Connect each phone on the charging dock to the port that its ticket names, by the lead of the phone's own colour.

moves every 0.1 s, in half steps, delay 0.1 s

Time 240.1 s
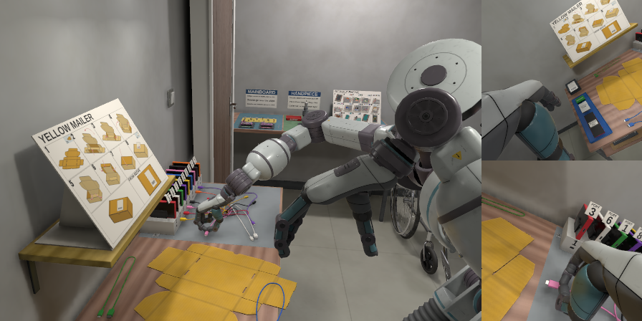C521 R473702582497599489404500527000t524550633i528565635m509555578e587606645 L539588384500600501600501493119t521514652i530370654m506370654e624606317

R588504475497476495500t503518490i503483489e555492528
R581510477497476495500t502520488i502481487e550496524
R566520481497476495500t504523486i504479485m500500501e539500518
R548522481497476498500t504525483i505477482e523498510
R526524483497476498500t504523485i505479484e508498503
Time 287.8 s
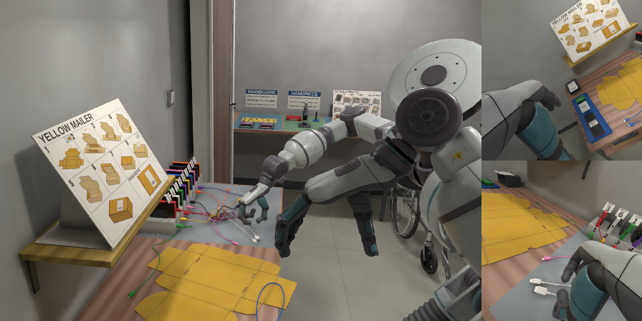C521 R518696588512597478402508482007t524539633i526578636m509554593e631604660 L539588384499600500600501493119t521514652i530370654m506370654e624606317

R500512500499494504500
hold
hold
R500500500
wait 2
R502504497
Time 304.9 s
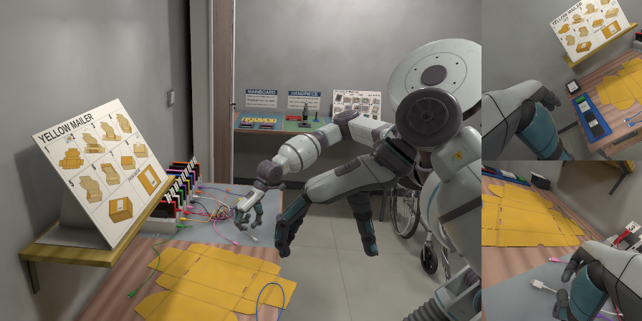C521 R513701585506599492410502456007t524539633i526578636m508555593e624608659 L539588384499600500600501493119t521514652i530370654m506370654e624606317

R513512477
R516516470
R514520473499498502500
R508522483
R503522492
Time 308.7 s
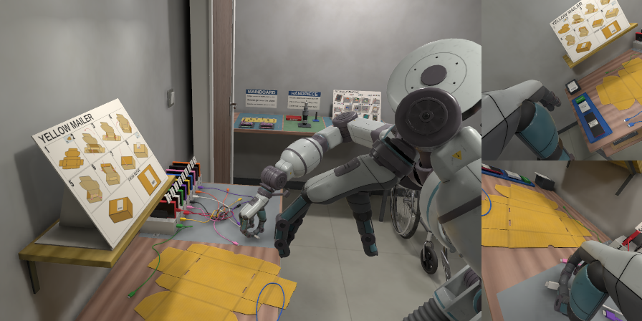C521 R517704579505599491411501455000t525548633i529564635m509555581e623609658 L539588384499600500600501492119t521514652i530370654m506370654e624606317

R500494500500500497500m500500498
hold
R500500500500500500500
Rt500509496i501491495
Rm500500501
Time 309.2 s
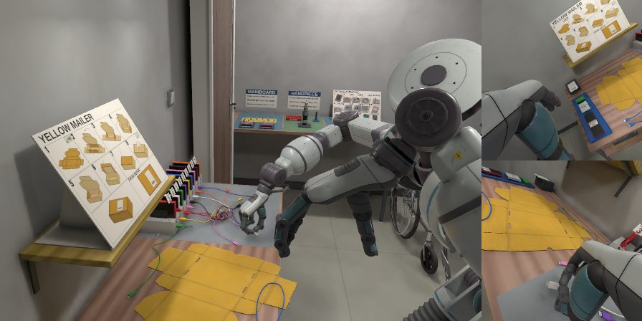C521 R517701579506599491411502455000t525548633i528564635m509556579e624609659 L539588384500600500600501493119t521514652i530370654m506370654e624606317

Rt501509495
Rt501510495i502490494m500500502
R499498502501502498500
R496496505501506496500t501511494i502489493
R494488511502514491500
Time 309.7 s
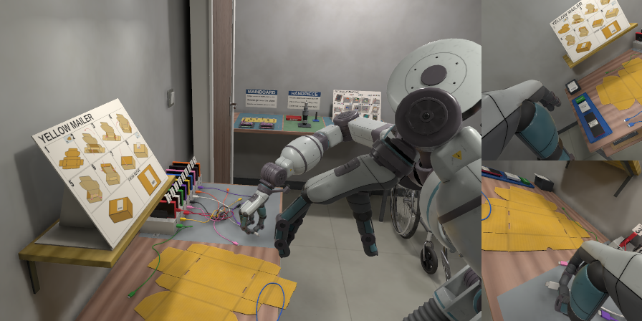C521 R517701579507599492410502456000t524548634i528564636m509556581e624608659 L539588384499600500600501493119t521514652i530370654m506370654e624606317

R492482517504520485500t501512493i501488492m500500499
R490474520505526481500t499511494i497491494
R487472523506528479500t499509496i498493496
R487472526507530478500t500506497i500494496m500499502
R487474526506530477500t500507497i500493496m500499503e469488494
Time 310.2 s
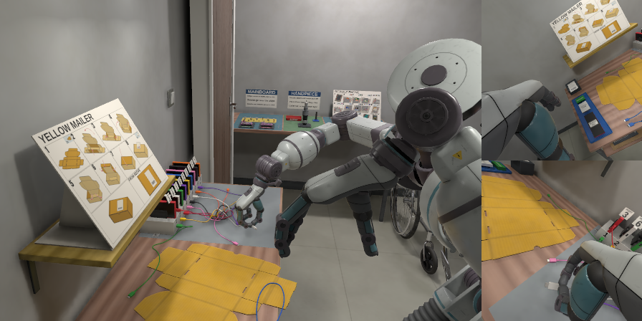C521 R515696584520598492405517476000t525548634i530564636m509555580e621607658 L539588384499600500600501493119t521514652i530370654m506370654e624606317

R479474527503530477500t500508496
R473478527500530477500t501506497i501494496m500500503
R469482529497530478500t501504498i501495497m500500503
R468484528494530478500m500500503
R465484529494528478500m500500502
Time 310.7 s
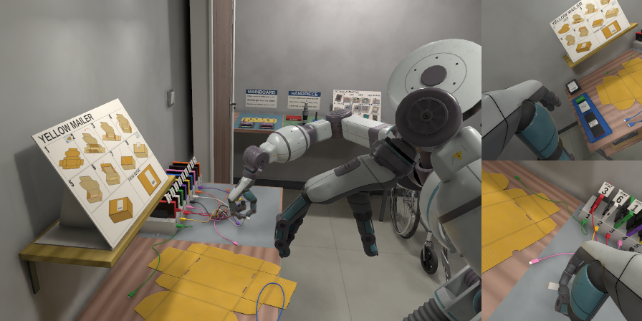C521 R509690591536592485407537502000t524548634i528564636m509554585e613606656 L539588384499600500600501493119t521514652i530370654m506370654e624606317

R465482529494528478500m500500502
R465482529494530478500
R465484529494530478500
R465484529496530476500
R466484527494528478500
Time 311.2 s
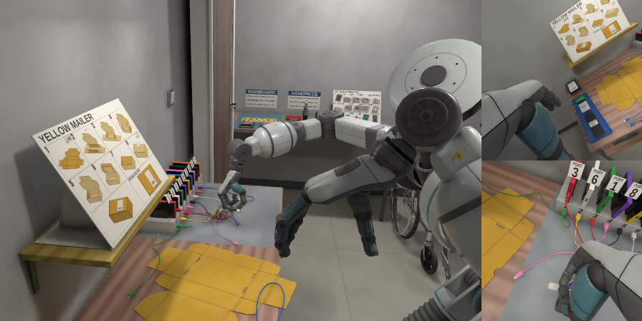C521 R501685597548582468420556523000t524548634i528564636m509554587e603606653 L539588384499600500600501493119t521514652i530370654m506370654e624606317

R465482526494528478500e456492481
R463482524493530479500
R461480518491530483500
R460482515488530483500
R457480510485528483500
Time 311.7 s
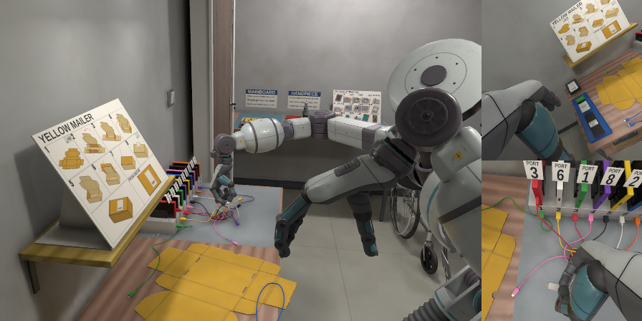C521 R492680602551569449440571537000t524548634i528564636m509554587e592605648 L539588384499600500600501493119t521514652i530370654m506370654e624606317

R455480508484530485500
R457480507484530485500
R459480506484530485500
R459486506481530488500
R461496505480530490500
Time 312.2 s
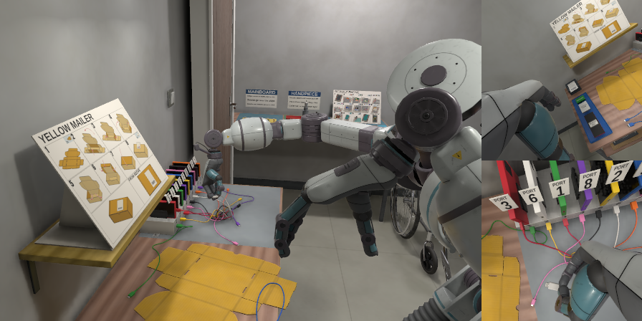C521 R480674603543553427462584539000t524548634i528564636m509554587e582607642 L539588384499600500600501493119t521514652i530370654m506370654e624606317

R466508504481530492500
R469516501478530496500
R472520501477530497500e502522497
R473522502477530497500e500522497
R472520501477530497500
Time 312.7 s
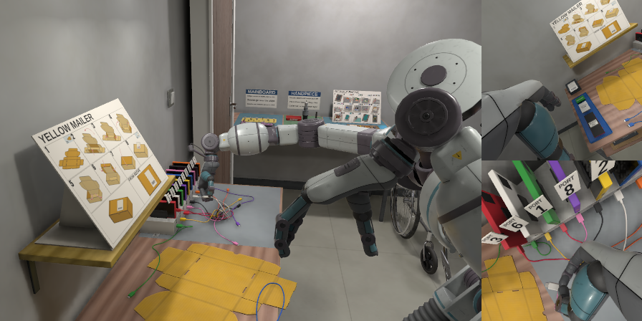C521 R470676603523535409476592530000t524548634i528564636m509554587e579612639 L539588384499600500600501492119t521514652i530370654m506370654e624606317

R472522501477530497500
R470522499477530497500
R470524499477532497500
R470522499477532497500m500500501
R472520501477530497500
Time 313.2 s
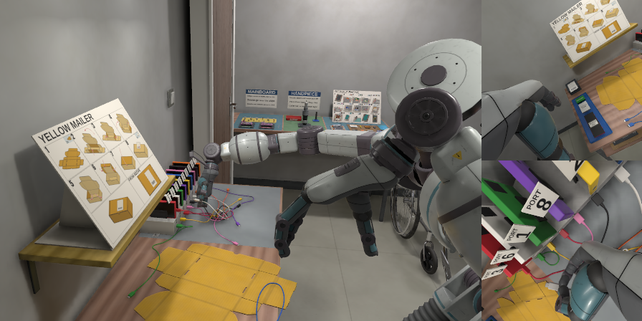C521 R462681602498515401486598515000t524548634i528564636m509554587e579620638 L539588384499600500600501493119t521514652i530370654m506370654e624606317

R472520501478528498500
R471522498481528498500m500500501
R473518499486522499500
R476514499490514500500
R481510498
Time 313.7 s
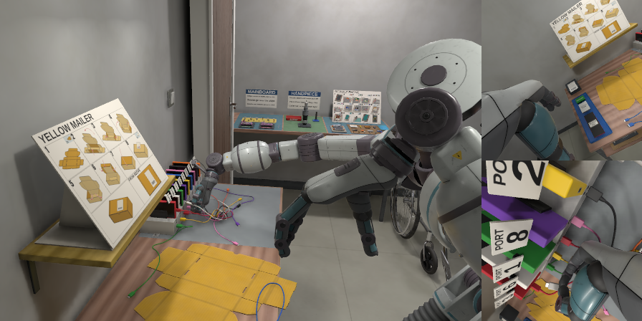C521 R453685602477499403489599502000t524548634i528564636m509554588e580627637 L539588384499600500600501493119t521514652i530370654m506370654e624606317

R487504497
R494500498
Rm500500499
R500500500
hold
R500500500498500499500
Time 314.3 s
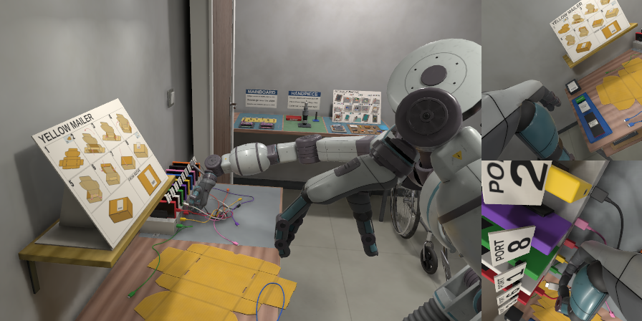C521 R451686602475498403489599501000t524548634i528564636m509554588e578629635 L539588384499600500600501493119t521514652i530370654m506370654e624606317

R500500500
hold
hold
Rm500500499
R500500500503500500500m500500498
R500500500507502498500m500500497
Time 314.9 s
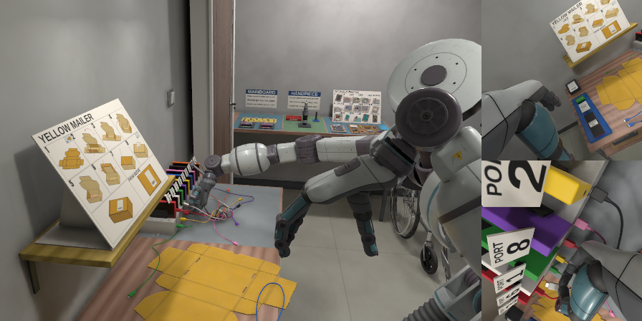C521 R451686602475497403490599500000t524548634i528564636m509554587e578629634 L539588384499600500600501493119t521514652i530370654m506370654e624606317

R500498500514504495500i501496497m500500497
R501496498525506491500t501503498i501497498
R502494497533506490500
R502492497536508490500m500500501e511442521
R503494500537508488500
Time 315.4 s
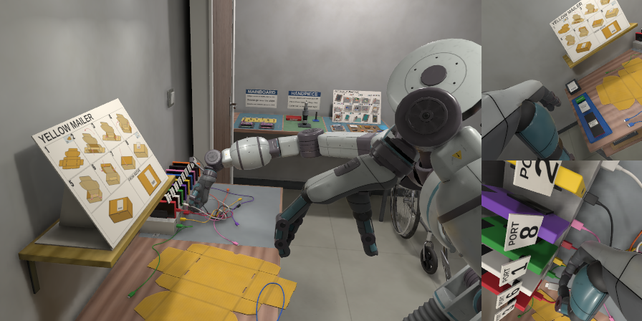C521 R451686602471517406496598519000t524547634i528564636m509554584e580623638 L539588384500600500600501493119t521514652i530370654m506370654e624606317

R501494498537508488500
R501496498537508488500t500503499m500500501
R500494497537508488500m500500502
R501494496538508487500i500498499m500500502
R501494496538508487500t500502499m500500502
